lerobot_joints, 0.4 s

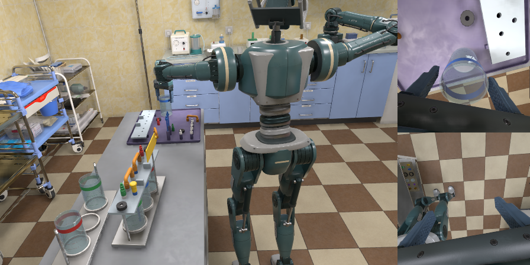R joints 30 109 -7 125 -63 99 -149, 281 -386 340, 0 0 -100, 0 -100 0, 110. L joints 76 49 -81 52 -96 83 -37, 560 458 103, 0 0 -100, 64 77 0, 88. Torso joints 483. Base. Camera -1120 472 731, 88 -11 -46, -15 -99 -5
{"right_j1.pos": 29.6, "right_j2.pos": 108.6, "right_j3.pos": -7.2, "right_j4.pos": 125.0, "right_j5.pos": -62.9, "right_j6.pos": 99.1, "right_j7.pos": -148.8, "right_grip.pos": 100, "left_j1.pos": 76.4, "left_j2.pos": 49.1, "left_j3.pos": -81.4, "left_j4.pos": 51.8, "left_j5.pos": -95.9, "left_j6.pos": 83.2, "left_j7.pos": -37.2, "left_grip.pos": 80, "t1.pos": 482.6, "forward.pos": 0.0, "left.pos": 0.0, "turn_left.pos": 0.0}

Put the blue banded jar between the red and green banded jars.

{"right_j1.pos": 29.6, "right_j2.pos": 108.6, "right_j3.pos": -7.1, "right_j4.pos": 125.0, "right_j5.pos": -62.9, "right_j6.pos": 99.1, "right_j7.pos": -148.8, "right_grip.pos": 100, "left_j1.pos": 76.0, "left_j2.pos": 49.0, "left_j3.pos": -81.4, "left_j4.pos": 51.6, "left_j5.pos": -95.9, "left_j6.pos": 82.7, "left_j7.pos": -37.3, "left_grip.pos": 62, "t1.pos": 482.6, "forward.pos": -0.2, "left.pos": 0.1, "turn_left.pos": 0.0}
